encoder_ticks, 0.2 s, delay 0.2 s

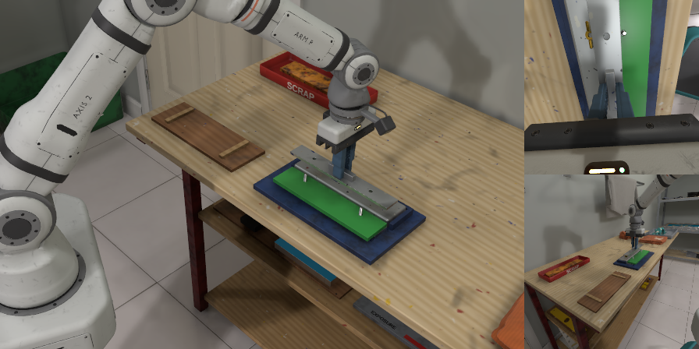R joints -1 34 92 0 53 -112, 636 15 847, 1 0 -100, -92 -39 -1, 11. Torso joints 378. Base. Camera 139 -825 1586, 29 73 -62, 93 -37 1
2032,2434,3099,2052,2655,779,11,378,0,0,2048

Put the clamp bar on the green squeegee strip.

2042,2413,3156,2051,2622,770,0,378,0,0,2048
